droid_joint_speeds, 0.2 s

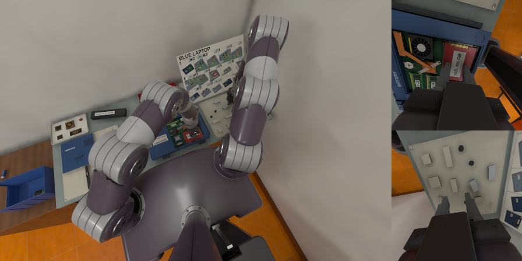R joints 36 51 7 109 1 12 -127, 359 -409 103, 0 0 -100, 100 0 0, 40. L joints -52 52 26 81 4 22 -42, 312 -139 63, -3 0 -100, -100 0 3, 32. Torso joints 814. Base. Camera -4 -27 862, 37 -16 -91, -40 -92 0

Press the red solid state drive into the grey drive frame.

[-0.01, 0.00, 0.00, 0.00, -0.01, 0.00, 0.01, 0.58, -0.06, 0.11, 0.03, -0.07, -0.14, -0.15, 0.19, 0.93, 0.000, 0.000, 0.000, 0.00]
